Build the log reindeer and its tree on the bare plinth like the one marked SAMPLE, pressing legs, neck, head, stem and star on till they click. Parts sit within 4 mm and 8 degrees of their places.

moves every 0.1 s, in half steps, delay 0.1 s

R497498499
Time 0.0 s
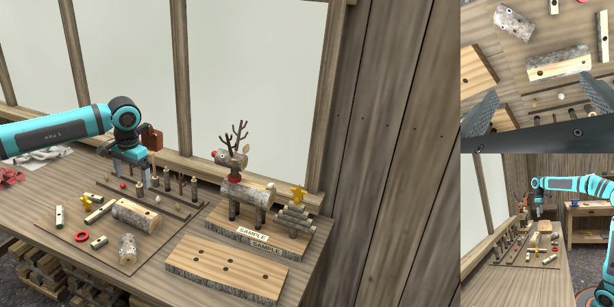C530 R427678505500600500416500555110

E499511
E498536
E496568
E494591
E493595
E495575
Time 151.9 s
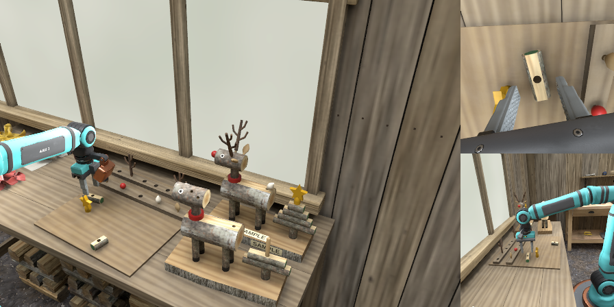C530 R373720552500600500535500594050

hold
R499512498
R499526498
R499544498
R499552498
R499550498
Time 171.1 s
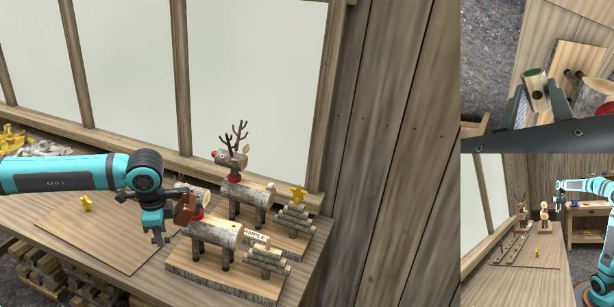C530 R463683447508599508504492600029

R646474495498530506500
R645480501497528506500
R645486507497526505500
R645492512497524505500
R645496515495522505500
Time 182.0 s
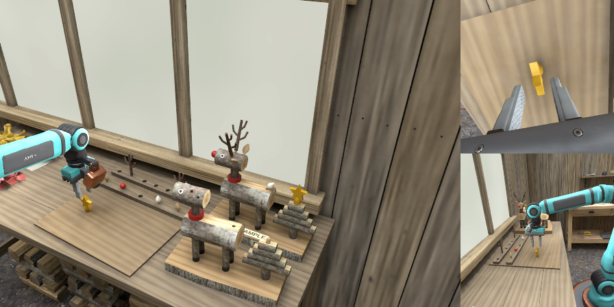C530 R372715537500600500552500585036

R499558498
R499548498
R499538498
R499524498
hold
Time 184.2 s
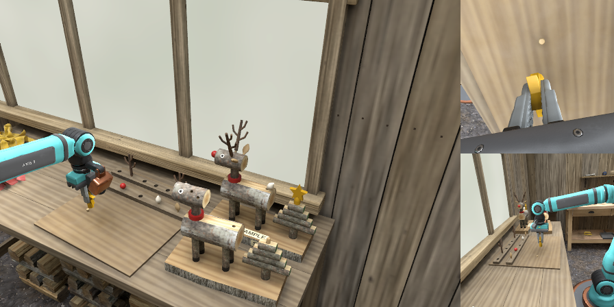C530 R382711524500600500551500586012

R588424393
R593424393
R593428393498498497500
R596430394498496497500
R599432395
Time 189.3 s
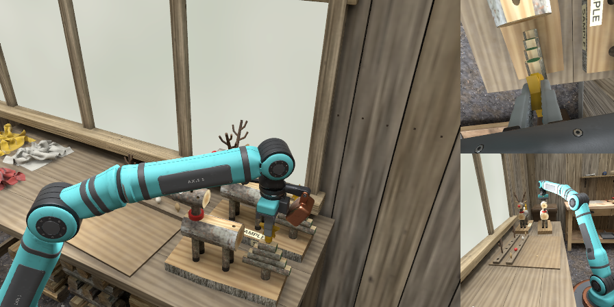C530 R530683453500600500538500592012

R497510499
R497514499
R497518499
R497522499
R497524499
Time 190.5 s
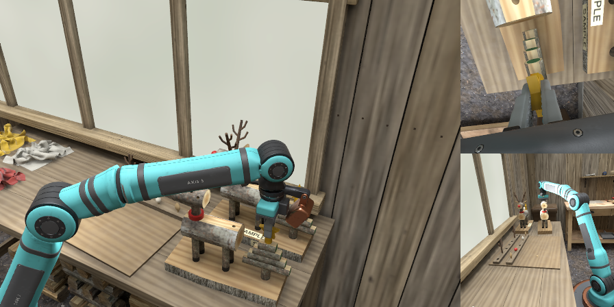C530 R530684453500600500538500592012

hold
hold
hold
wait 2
R496480500
R496462500
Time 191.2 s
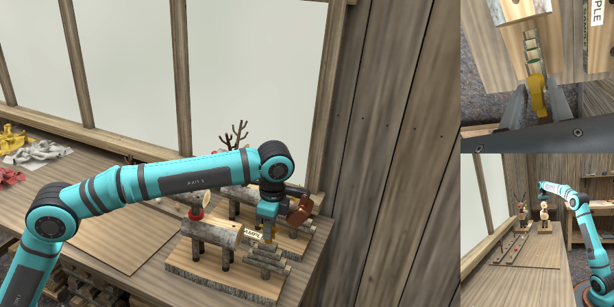C530 R530684453500600500538500592028

R496434502
R490414506501500497500
R470408528497500488500
R444412554494498476500
R422420578489496463500
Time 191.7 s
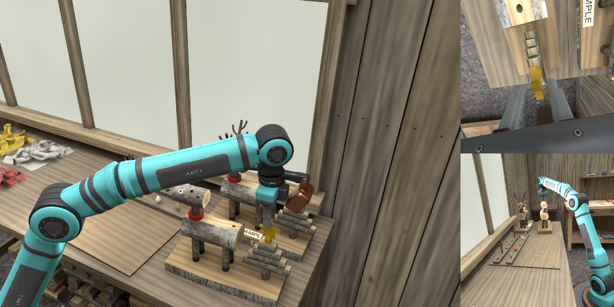C530 R528672455503600500538499592028

R410430591486494456510
R405444597485494452500
R405458598485494450500
R402476602485494450500
R399492602486494452500
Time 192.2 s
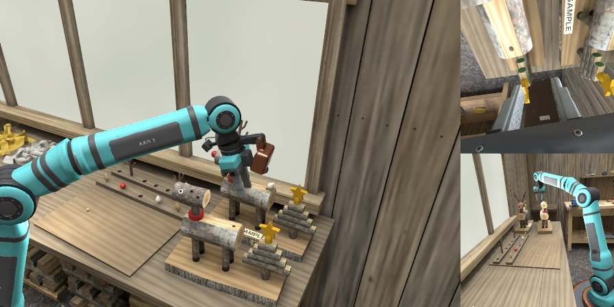C530 R512661472531595491535498594038

R397512604487494458500
R396528601488496462500
R397544599490496470500
R397554596491496473500
R398562593493496479500
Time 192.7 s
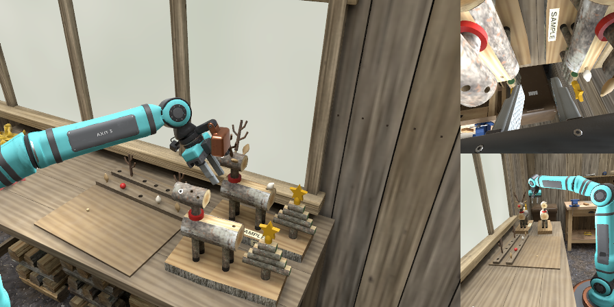C530 R493665492555582484531497595038

R399570590494496483500
R398574587496498487500
R399578586496498489500
R399580586497498490500
R400582583496498493500
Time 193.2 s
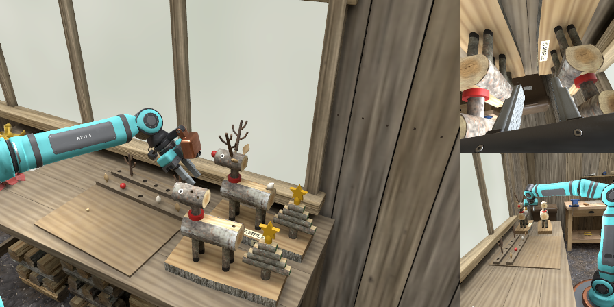C530 R473680511564574482529498596038

R400584583496498495500
R400586583496500495500
R400586583
R399586581
R399586581499498498500
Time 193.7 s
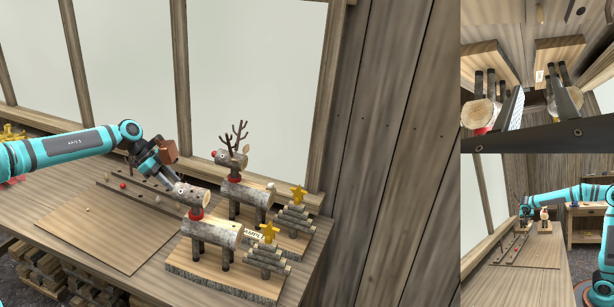C530 R456695525567571480529499596038

R399586579
R402582578
R407578572
R424566560498500501500
R442550544
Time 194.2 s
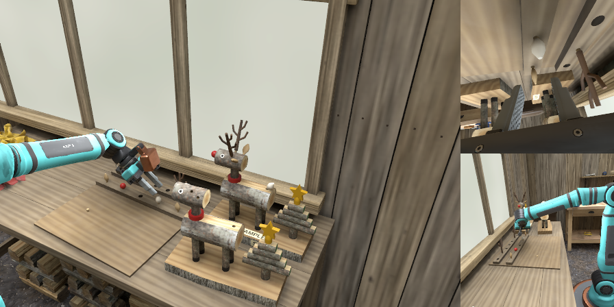C530 R437711540568570480528499596038

R464532527
hold
hold
hold
hold
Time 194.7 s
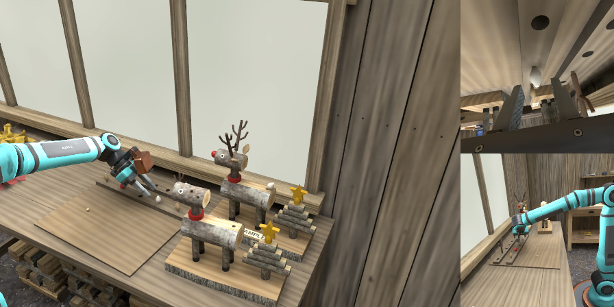C530 R431717545568570480528500596038

hold
hold
hold
R501498498
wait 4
R507506494
R516516489
R529530485
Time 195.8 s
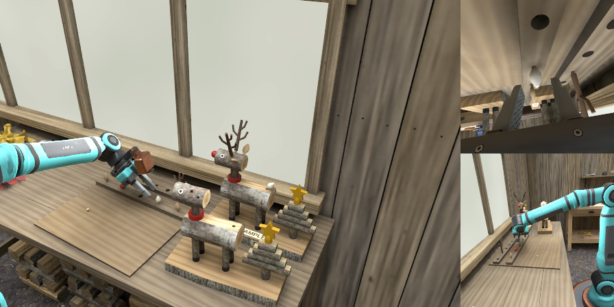C530 R432717545568571480528500596038

R535536485
R534534488
R528528488
R517518493
hold
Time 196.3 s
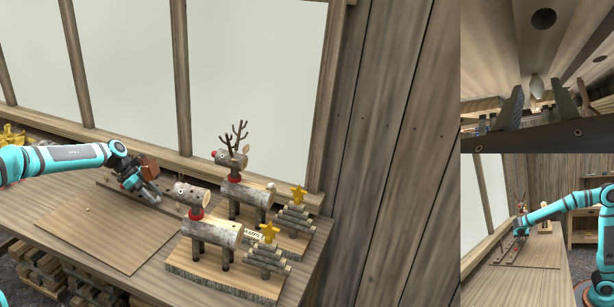C530 R438723542568571480529500596038

R503502497
hold
R499498498502500499462
hold
hold
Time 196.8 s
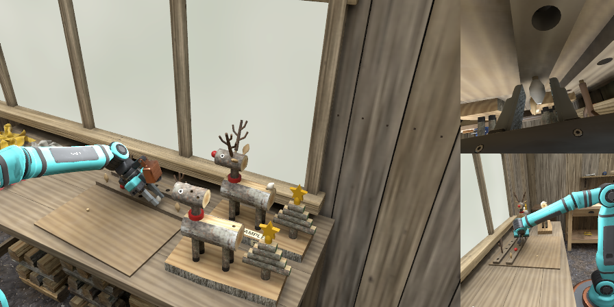C530 R439725542568571480528500596023

hold
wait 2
R499480498
R501462498
R511440486
R524426474504500499500
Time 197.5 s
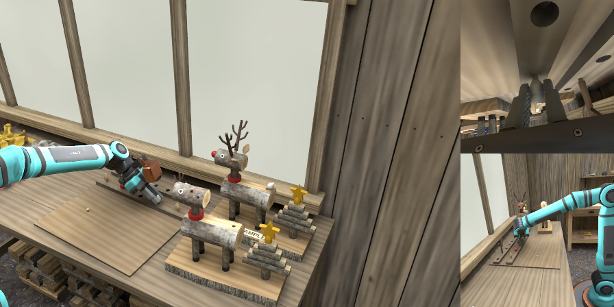C530 R439723542568571480529500596018

R543410454506502498500
R560398441510504497500
R571392429510506499500
R577390424510506499500
R580390421510506499500
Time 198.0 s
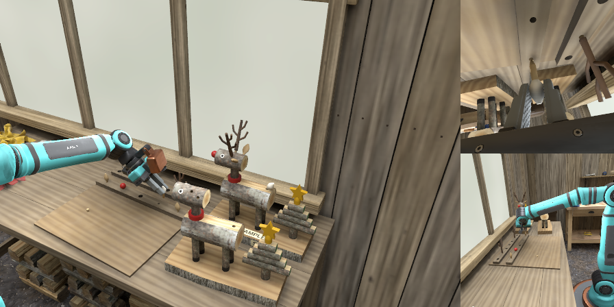C530 R449705533568571482530495595018

R583392419511506501500
R584396417509508501500
R586398416510508503500
R587402414508508506500
R587406413509508507500
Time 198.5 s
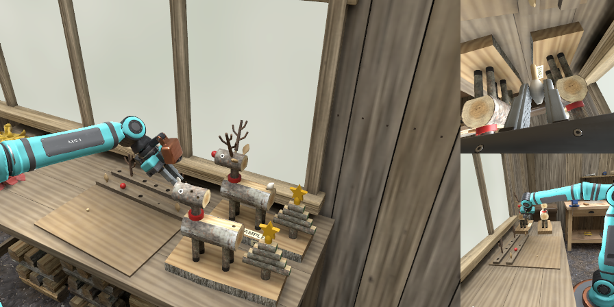C530 R463687519566573484534490593018

R589410408508510510500
R590416407507510512500
R592424402507510517500
R594432399504510520500
R595444394504512524500
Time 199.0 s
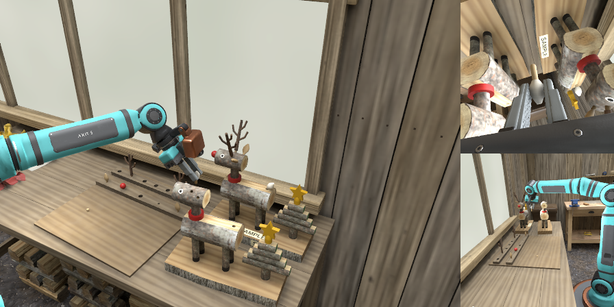C530 R480671502559579485540487591018

R595456392503514530500
R592474388501514535500
R591490383500514538500
R586516382498514542500
R578538384496516546500
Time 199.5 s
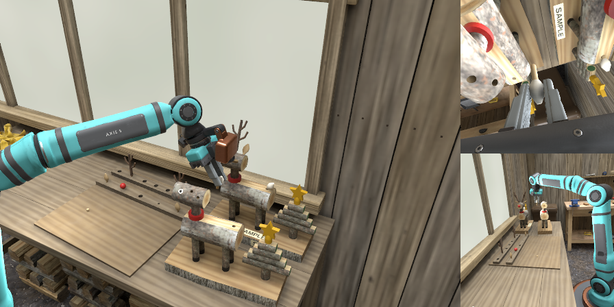C530 R499663482541590482550494587018

R564560394496514544500
R549574408496512543500
R529572431496510531500
R511560456497506521500
R501538477
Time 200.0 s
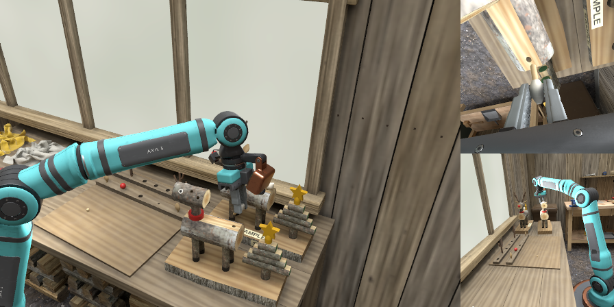C530 R512674462513597478556511582018

R498518490499502506500
hold
hold
hold
hold
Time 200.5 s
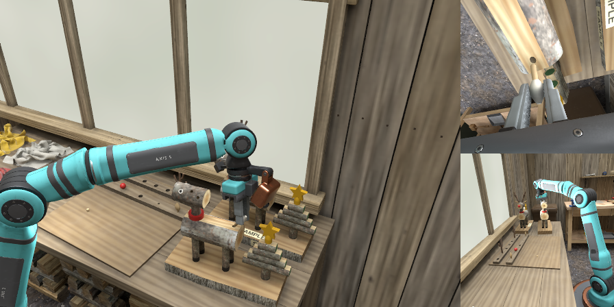C530 R512679460507597477557515581018

hold
hold
R496496501
R494496502
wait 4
R497498500499498498500
R496502501497496495500
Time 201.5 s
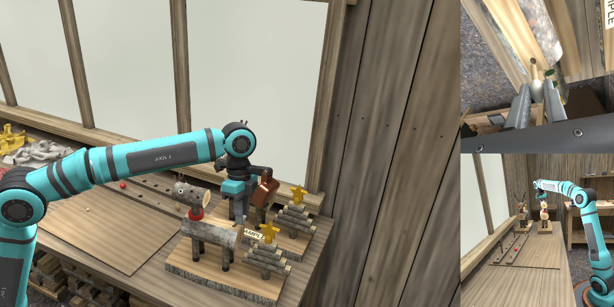C530 R512679460507597477557515581018

R494504502494496495500
R492506503494496495500
R491508504
R492510503498498497500
R489508502
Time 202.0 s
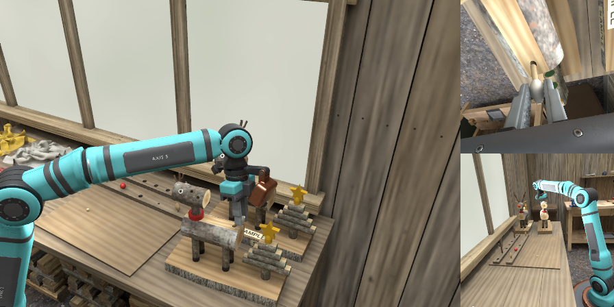C530 R511681460510596475556516582018

R489508502
R489510502
R489510502
R489510502
R489508502
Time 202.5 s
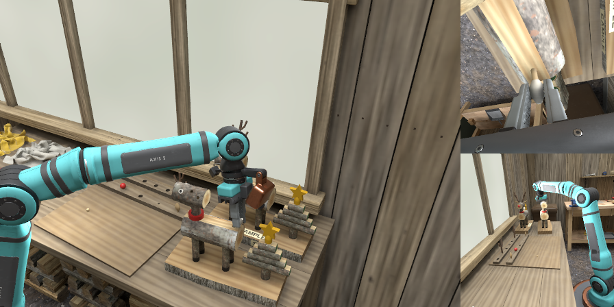C530 R510683461511596474556515582018

R489506502
hold
R494500499
hold
hold
R497498499500500500518
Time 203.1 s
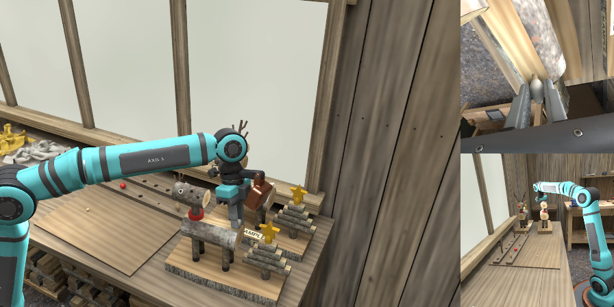C530 R509684461511596474556515582018

hold
hold
hold
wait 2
R495480503
R491462508500498500500
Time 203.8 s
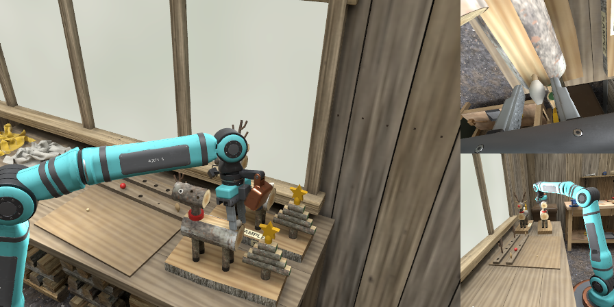C530 R509684461511596474556515582036

R485434517500492500500
R479416526499484498500
R475412531495472496500
R469420534492460495506
R466432534491452496500
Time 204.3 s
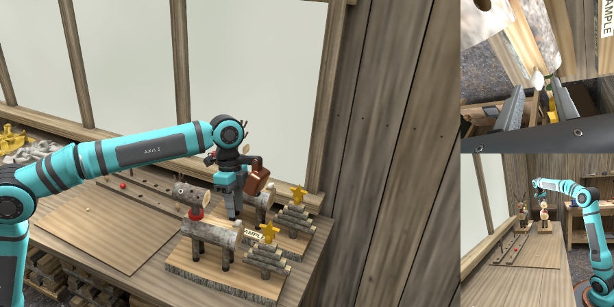C530 R506672465514596474548516586038

R464444530491450496500
R465452529489448496500
R463458528490448495500
R463466530486448496500
R463468529487448497500
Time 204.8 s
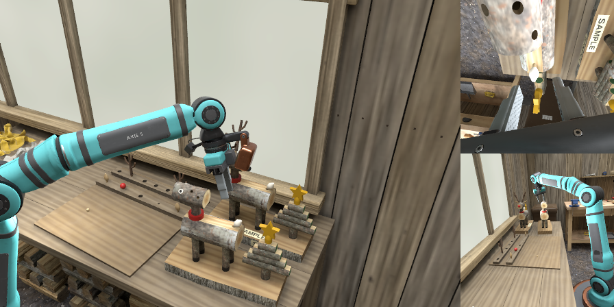C530 R500662471525593475518521596042

R462472530485448496500
R462476529484448497500
R460478529484448498500
R460482530482448499500
R460484529482450500500
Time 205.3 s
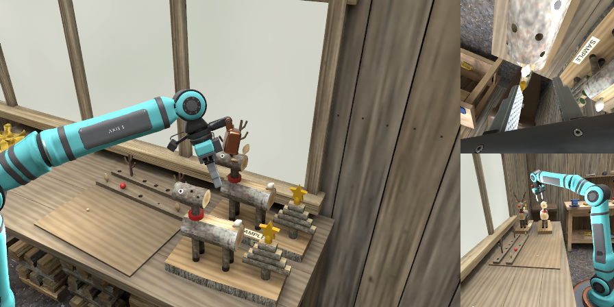C530 R494658476535590475488530595042

R459488531482450500500
R457490530482450499500
R458492530481450500500
R457494529480450500500
R457496532479450501500
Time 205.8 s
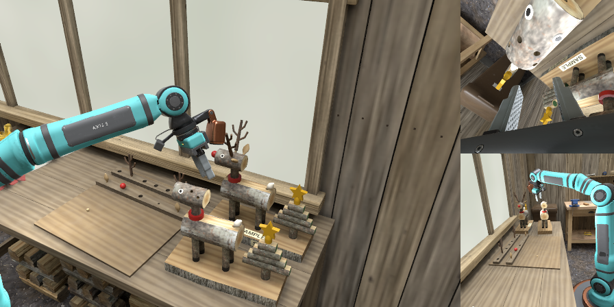C530 R487656482543587477458541581042

R455500531478450501500
R455502532479450502500
R455504532477452502500
R454506533477452503500
R452508533476452503500
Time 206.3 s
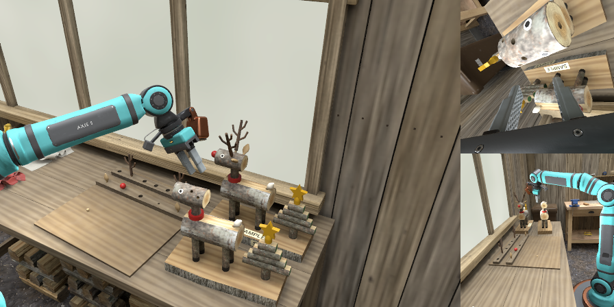C530 R479657488549585480435551556042

R453510534477452502500
R451512535476452503500
R451514536477452503500
R450516536476452504500
R451518536476452503500
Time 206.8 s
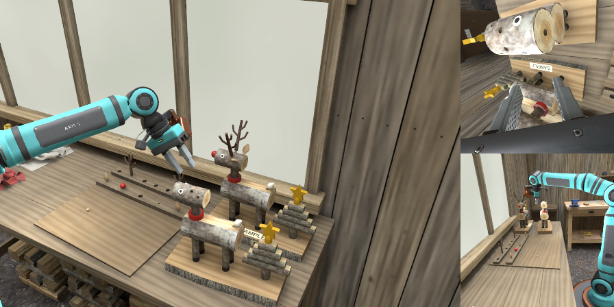C530 R471659495554583483421556524042

R449520538477452505500
R448522539476452505500
R448524538476452505500
R446524538476452503500
R446528539475452503500
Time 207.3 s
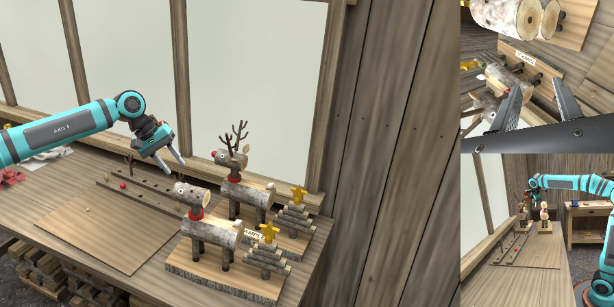C530 R460664503556582487418555486042

R446530541475452503500
R445532544475452505500
R444532544474452505500
R444534546476452504500
R442536547476452504500
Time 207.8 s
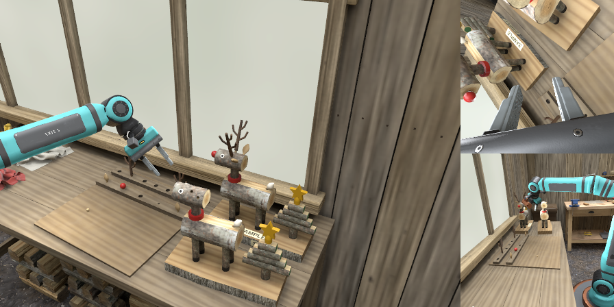C530 R450670511558581492427548452042

R440538546478452504500
R440540547476452504500
R439542549477452503500
R439544552477452504500
R438546553478452504500
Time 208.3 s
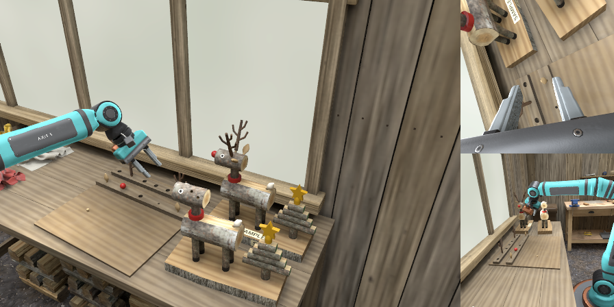C530 R440677520558581497443538427042

R436548552478450503500
R434548554479450503500
R433550555479450503500
R431552560480450504500
R431554560482450502500
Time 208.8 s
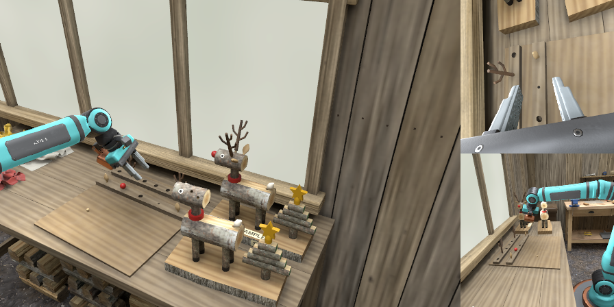C530 R429686530557582503470524408042

R430556563482448503500
R428558564482448503500
R427560567482448502500
R427562569484448503500
R424564572486448502500
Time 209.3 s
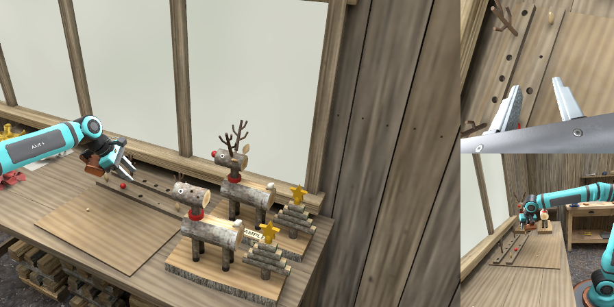C530 R416697542553584511502512401042

R421566573488448503500
R421566575488450502500
R424564573489452502500
R435552564492460500500
R449542551496468500500
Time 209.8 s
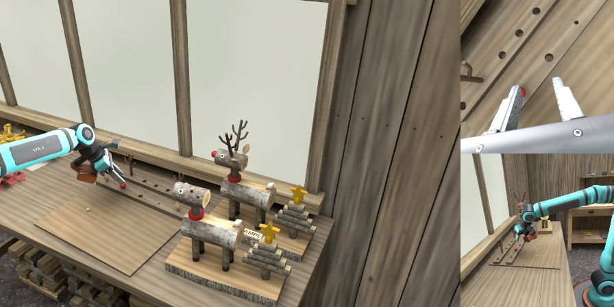C530 R401710557547586520535502406042

R467526531497480501500
hold
hold
hold
hold
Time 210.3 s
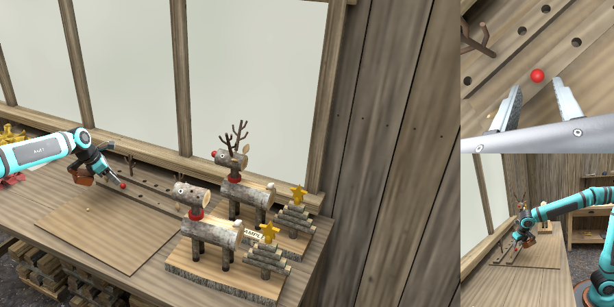C530 R395716564544587524548500412042

hold
hold
R501498498
R502498496
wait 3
R506510501
R512522507
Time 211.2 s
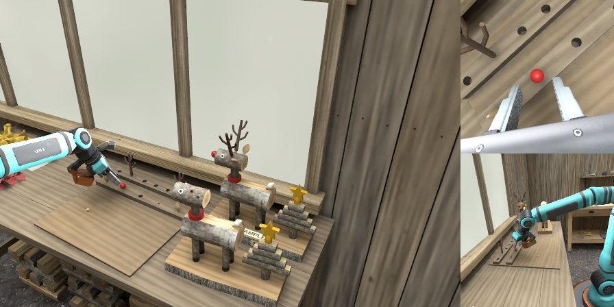C530 R395716563544587524548500412042

R519538511
R523546512
R522544510
R519536508
R513522505
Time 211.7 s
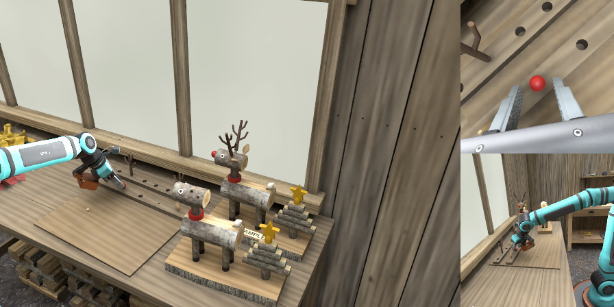C530 R398723566544587524548500412042

hold
hold
hold
R498498499500500500460
R498498499500500500460
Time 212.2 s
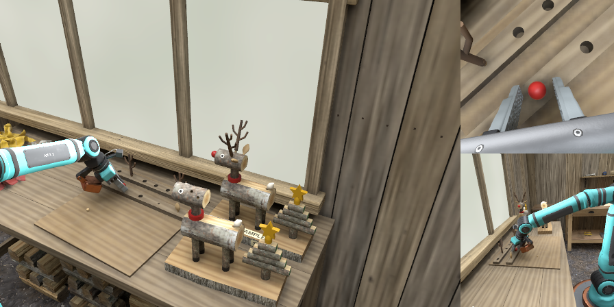C530 R400726566544587524548500412042

R499498497500500500461
hold
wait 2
R498482499
R502466496
R510448485499504493500
